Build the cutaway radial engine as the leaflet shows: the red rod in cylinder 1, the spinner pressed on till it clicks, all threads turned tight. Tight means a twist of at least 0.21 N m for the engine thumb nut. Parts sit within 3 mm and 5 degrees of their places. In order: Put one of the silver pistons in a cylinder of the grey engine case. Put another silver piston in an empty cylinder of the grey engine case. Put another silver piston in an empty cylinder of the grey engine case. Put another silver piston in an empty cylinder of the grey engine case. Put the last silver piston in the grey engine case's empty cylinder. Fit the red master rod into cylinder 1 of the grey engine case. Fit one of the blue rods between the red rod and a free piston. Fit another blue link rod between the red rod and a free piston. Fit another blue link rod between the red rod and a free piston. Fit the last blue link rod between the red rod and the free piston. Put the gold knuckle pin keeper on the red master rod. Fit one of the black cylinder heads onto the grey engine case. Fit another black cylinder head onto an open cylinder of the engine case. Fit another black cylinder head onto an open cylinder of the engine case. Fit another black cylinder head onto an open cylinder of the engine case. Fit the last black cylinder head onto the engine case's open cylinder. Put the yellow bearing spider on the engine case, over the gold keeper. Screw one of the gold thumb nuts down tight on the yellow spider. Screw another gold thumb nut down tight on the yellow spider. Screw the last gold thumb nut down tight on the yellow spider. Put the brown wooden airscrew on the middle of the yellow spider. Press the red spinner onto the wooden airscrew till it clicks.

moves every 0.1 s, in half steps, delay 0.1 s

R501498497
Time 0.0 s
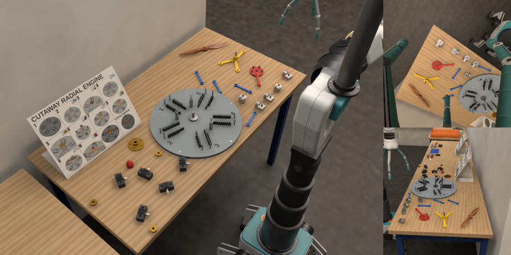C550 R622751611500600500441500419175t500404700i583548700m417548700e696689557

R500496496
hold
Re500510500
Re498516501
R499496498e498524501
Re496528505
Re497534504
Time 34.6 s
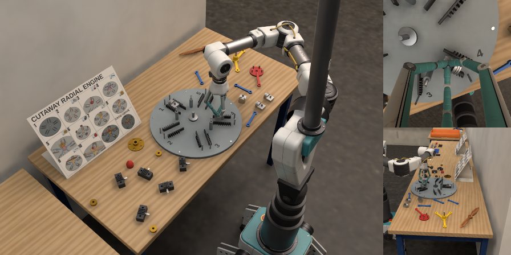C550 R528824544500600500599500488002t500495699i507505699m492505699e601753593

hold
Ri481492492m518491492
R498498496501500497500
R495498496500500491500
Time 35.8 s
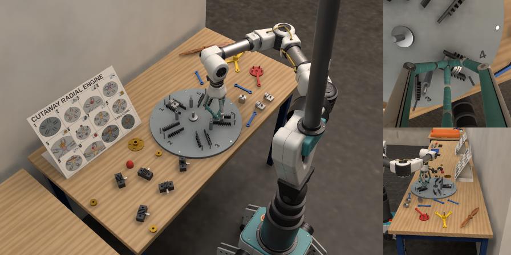C550 R528829543505600500599495488002t500495699i507505699m492505699e598756593

Rt500499500i501500500m499500500
Rt500498500i501501500m499501500
Ri501501499m499501499
Rt500497500i502501500m498501500
Rt500492500i505503500m495503500
Ri504502500
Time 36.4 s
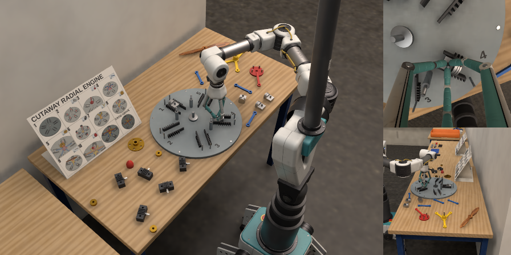C550 R528829543505600500599495488009t500491699i510507699m489507699e598756593

Ri503501500m498501500
hold
Rt500499500
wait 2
R501480497i500499500m501499500
R507462501t500504499i494496498m506496498
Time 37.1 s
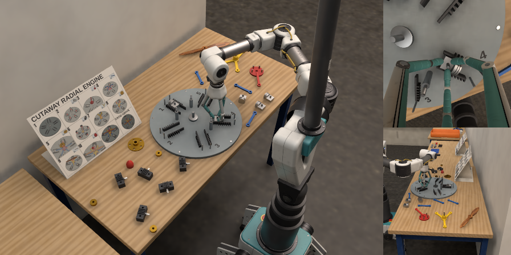C550 R528829543505600500599495488019t500484699i513508699m486509699e598756593

R528440514500496500500t500501500i499499500m501499500
R558430527500492500500t500502500i497499500m503498500
R595434548501486502500t500506498i493496497m508495497
R623446563501480502500t500500501i499500500m501499500
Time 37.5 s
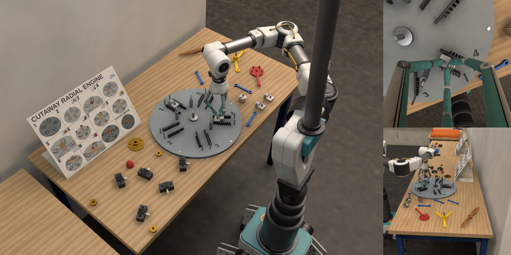C550 R533821546504600500599496491012t500486699i510506698m490506699e607752594

R641462574499476503500i504502502m496502502e687496500
R647476577499472503500e696500484
R650488578498472501500m497502501e701506468
R650496578501472502500
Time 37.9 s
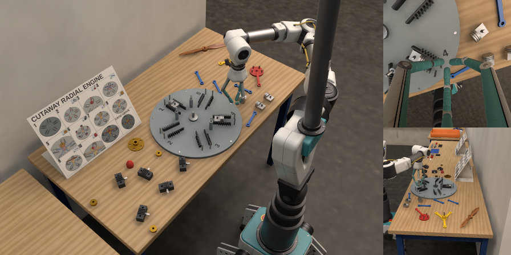C550 R554815558502600500600498504014t500486700i512507700m488507700e637752593

R650504578501474502500
R649512576501474502500
R642526573500474500500
R630540568500476500500
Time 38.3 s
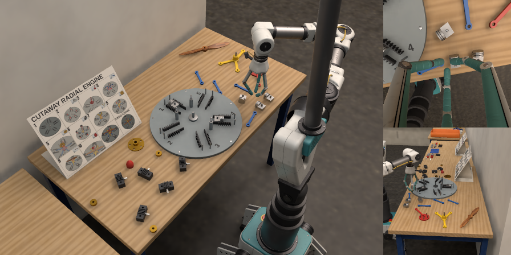C550 R575816570500600500599500517015t500486700i512507700m488507700e661754585

R600554550500482500500
R567556534
R534542516
R513522507502498499500
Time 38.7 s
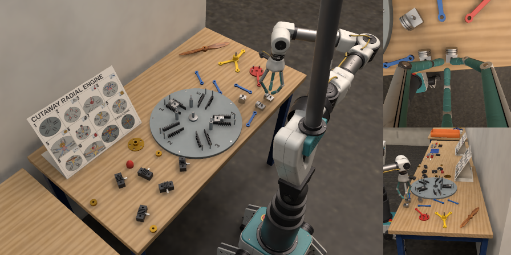C550 R594824580500600500596500528015t500486700i512507700m488507700e682755571

hold
hold
hold
R500516496
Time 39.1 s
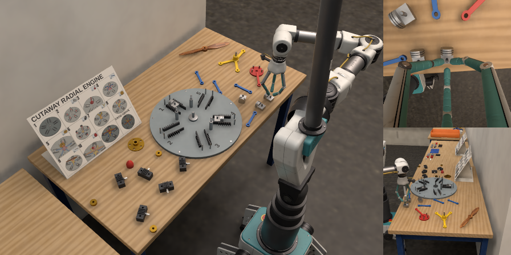C550 R595826580500600500596500528015t500486700i512507700m488507700e683755570

R500532496
R500538496
R499528498
R499514498
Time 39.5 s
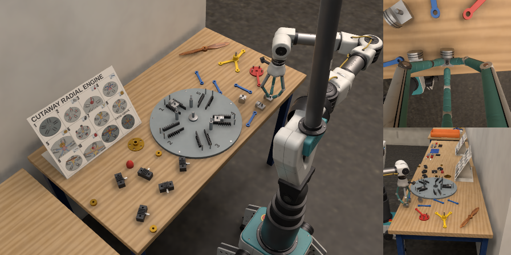C550 R595832580500600500596500528015t500486700i512507700m488507700e683755571

hold
hold
Rt500503500i497498500m502499500
Rt500505500i495497500m504497500
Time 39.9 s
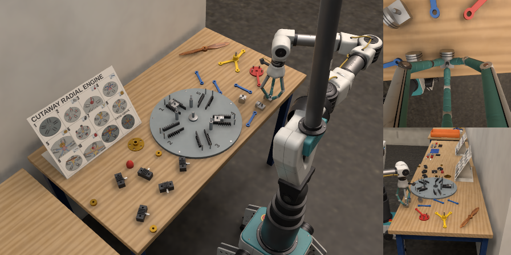C550 R595832580500600500596500528015t500486700i512507700m488507700e683755571

Rt500505500
Rt500505500i495497500m504497500
Rt500501500i499500500m505498500
Rt500502499i497498499m502499499
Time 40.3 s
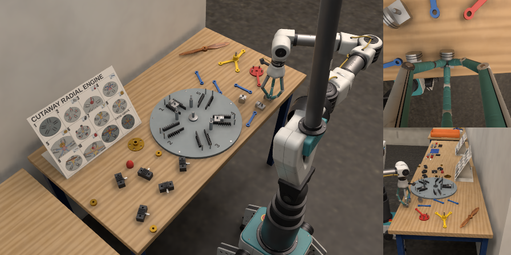C550 R595832580500600500596500528005t500491700i508505700m492504700e683755571

Rt500507497i491494496m508496496
Rt500511495i485491493m512493494
Ri486492494
Rt500509497
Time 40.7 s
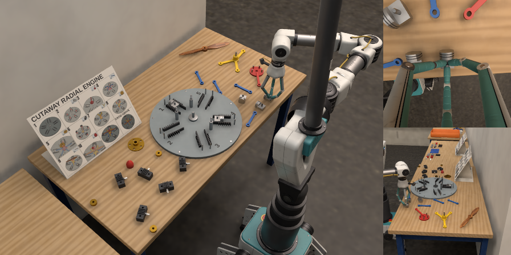C550 R595833580500600500596500528003t500493699i507504700m493504699e683755571

hold
hold
R501486497
R498472496
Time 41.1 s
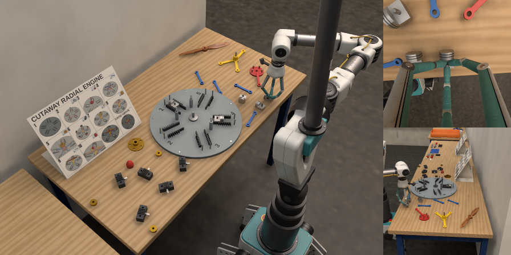C550 R595832580500600500596500528003t500492699i507504700m493504699e683755571

R484450495500504500500
R462434493500512500500
R425430488500530500500
R392436486500548500500t500510497i486491494m513493495
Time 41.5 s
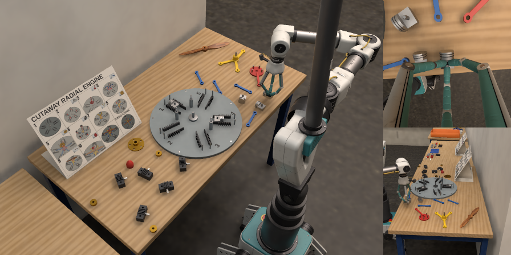C550 R590824580500600500597500522003t500492699i507504700m493504699e678755574

R367452482500562500500t500511496i484490493m515492494
R351466481500570500500t500512496i482489492m516491493e351490581
R345478480500574500500t500513495i481489491m517491492
R345484480501576502500
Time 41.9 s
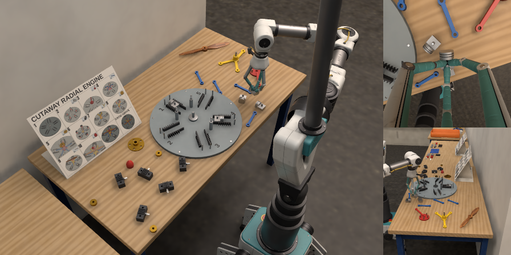C550 R568818577500600500599500487002t500493699i507504700m493504699e655754588

R345492480501576502500
R345496480501576502500
R345502480501576502500
R345504480501574502500e348494510
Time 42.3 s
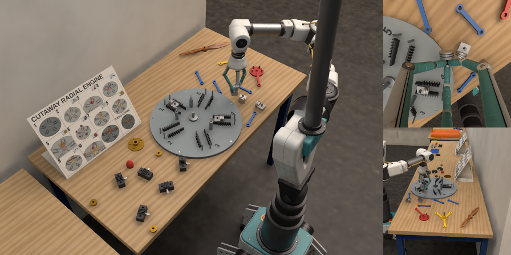C550 R543817575501600500585499448002t500493699i507504700m493504699e628753594

R350512480501570502500e354496500
R360518481501560502500
R389526485501542502500
R424532489501524502500
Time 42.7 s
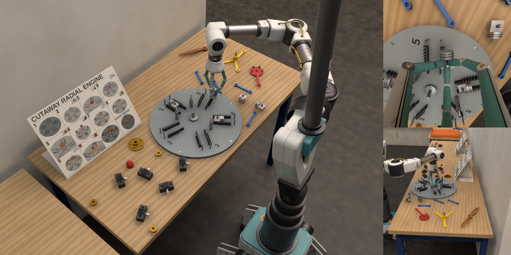C550 R520820572501600500562499422002t500493699i507504700m493504699e605752594

R458524493
hold
hold
hold
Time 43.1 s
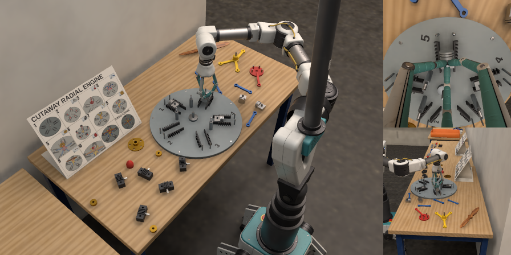C550 R514824572500600500559500419002t500493699i507504700m493504699e600754593

hold
R500500496503502496500
R500500496506504494500
R497504495505504493500
R498508496
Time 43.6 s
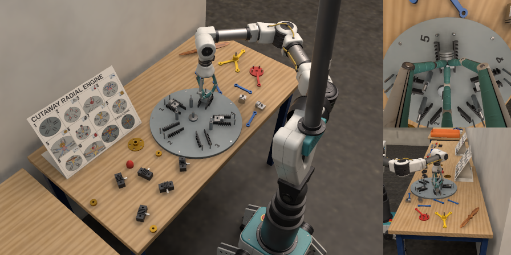C550 R514824572502600502557500418002t500493699i507504700m493504699e599753593

R500520496
R501530497
R501528497
R501518497t500509497i485492494m513493495
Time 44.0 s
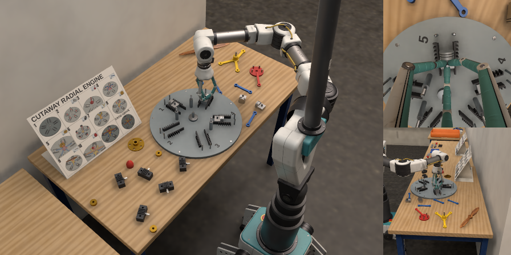C550 R514828572504600502557500418002t500493699i507504700m493504699e598754593

Rt500503499i495497498m504498498
Rt500499500i501500500m499500500
R501500497t500499500i501501500m499501500
Rt500498500i502501500m499501500
Rt500498500i502501500m498501500
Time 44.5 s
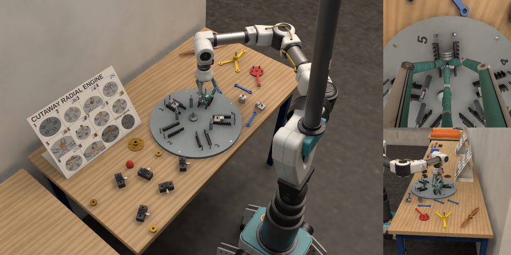C550 R514829572504600502557500418007t500490699i509505700m491505699e598755593

Rt500494500i506503500m495503500
Rt500493500i507504500m493504500
Rt500493500i506504500m493504501
Rt500495501i504503500m497502501
Rm501500501
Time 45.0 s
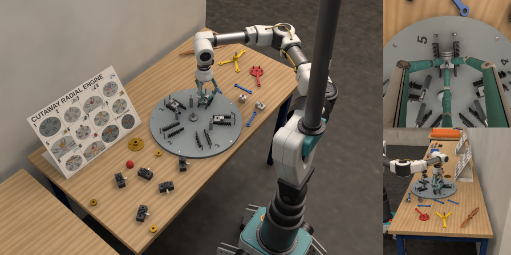C550 R514830572504600502557500418021t500484699i515508699m485508699e598756593

Rt500502499i495497498m505497498
Rt500509497i487492496m512494496
Rt500514495i481489493m516491493
Rt500511497i486492495m513493495
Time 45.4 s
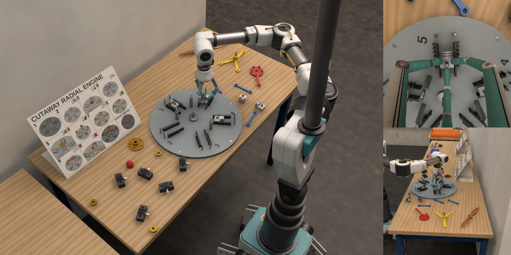C550 R514830572504600502557500418007t500488697i508505697m493504697e598756593

Rt500494503i508505503m491505503
Rt500492504i510505504m489506504
Rt500491503i511506504m488506504
Rt500495501i503502501m496502501
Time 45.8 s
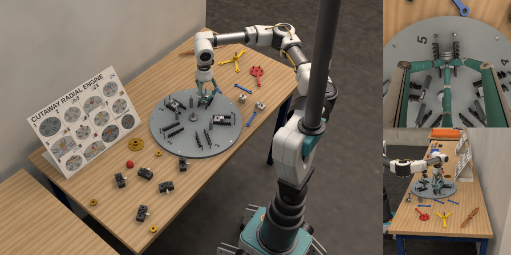C550 R514829572503600502557500418019t500485700i514508700m486508699e598755593

Ri499499500m501499500
Ri497499499
Ri497498499m502499499
R501492497t500501500m502499499
R502474499t500506498i492495497m508496497
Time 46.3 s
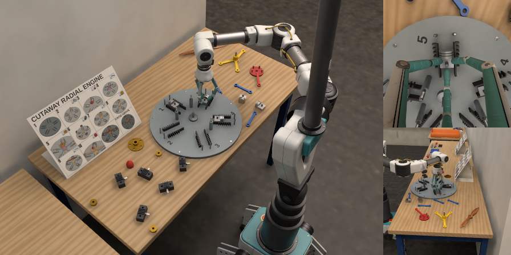C550 R514829572504600502557500418020t500483700i514508699m486508699e598755593

R513452500500510500500t500512496i486492495m514492495
R535426506501526502500t500514495i484491493m516491493
R570420512501544502500t500496502i506504503m495503503
R610434522499564503500t500493503
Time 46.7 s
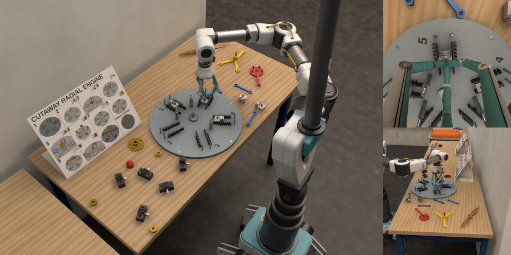C550 R517822572503600502551500414000t500493696i504502696m495502696e602752593

R642462530497576504500i507505503
R660486533497584504500e672502502
R664508533497586504500e683506489
R659526532499584503500e676514477
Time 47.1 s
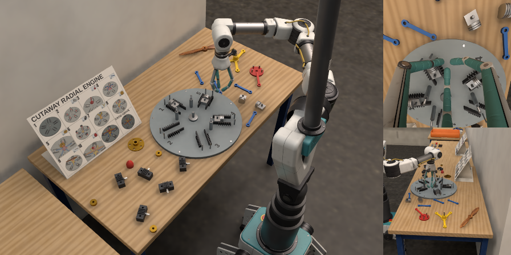C550 R539816577501600501512500401015t500486699i512507699m488507700e628752594

R635542526499572503500e652520469
R598554517500552500500
R558550510500530500500
R526534502
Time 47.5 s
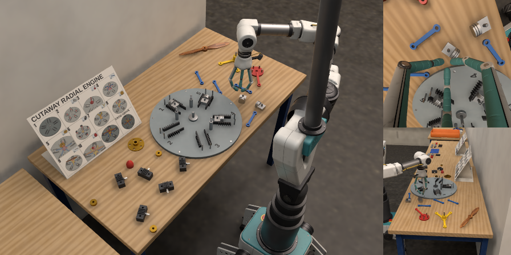C550 R559823582499600500475500403015t500486699i512507699m488507700e648754590

hold
hold
R501498497
hold
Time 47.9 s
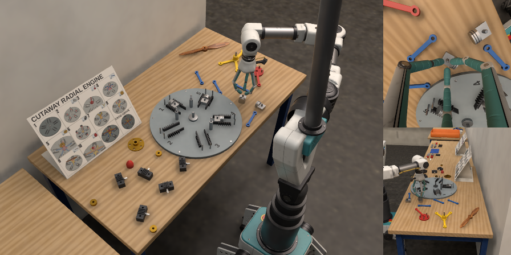C550 R561826582500600500471500404015t500486699i512507699m488507700e650755590

R501500497
R499514498
R500532500
R500536500
R501530497
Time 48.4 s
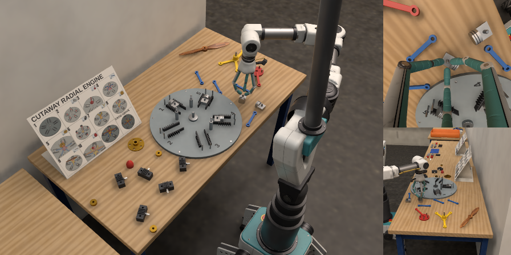C550 R561829582500600500471500404015t500486699i512507699m488507700e650756590

hold
hold
R501500497
Rt500502500i498499500m502499500
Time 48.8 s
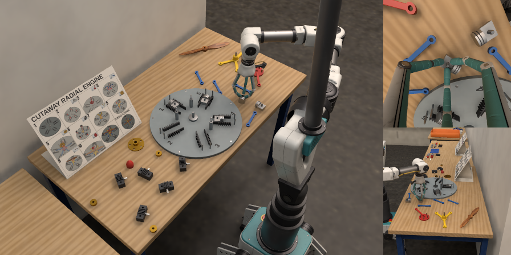C550 R561832582500600500471500404015t500486699i512507699m488507700e650756590

Rt500505500i496497500m505497500
hold
Rt500505500i496497500m505497500
Rt500505500i499500500m501500500
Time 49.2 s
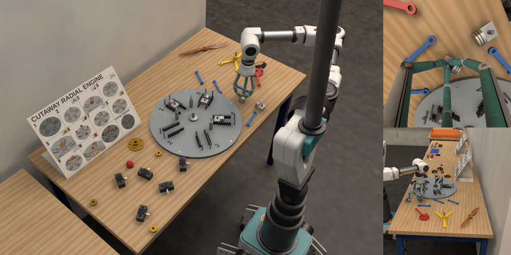C550 R562833582500600500471500404005t500492700i509505700m492504700e650756590

Rt500501500
Rt500504498i492496497m508496497
Rt500508496i485491494m515491493
Rt500512495i481489492m520488491
Rt500512495m519490491
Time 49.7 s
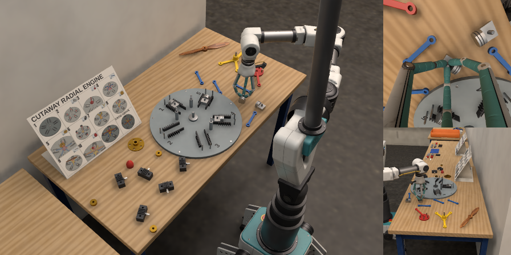C550 R562833582500600500471500404003t500493699i508504700m493503699e650756590

Ri482491492m518491492
hold
hold
R501484497
